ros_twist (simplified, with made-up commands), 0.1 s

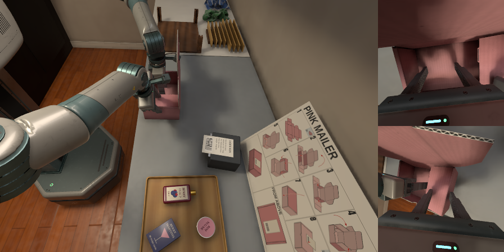R 625 -87 86, 20 41 -89, 5 -91 -41, 56. L 645 52 16, 10 0 -99, -2 -100 0, 88. Base. Camera 685 -613 660, 9 58 -81, 100 -6 6

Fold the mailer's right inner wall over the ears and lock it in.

right_twist: {linear: {x: -0.002, y: 0.007, z: -0.074}, angular: {x: -0.65, y: 0.02, z: -0.16}}
right_gripper: {position: 0.053}
left_twist: {linear: {x: 0.000, y: 0.000, z: 0.000}, angular: {x: 0.00, y: 0.00, z: 0.00}}
left_gripper: {position: 0.088}
cmd_vel: {linear: {x: 0.000, y: 0.000}, angular: {z: 0.00}}
